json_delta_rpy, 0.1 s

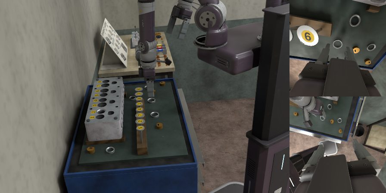R 348 162 270, 2 39 -92, 100 -5 0, 94. L 259 364 66, -1 2 -100, 89 -46 -2, 50. Base. Camera -854 950 736, 78 -39 -48, -48 -87 -8

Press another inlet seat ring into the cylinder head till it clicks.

{"left": {"position": {"x": -0.1, "y": -0.7, "z": -5.2}}}
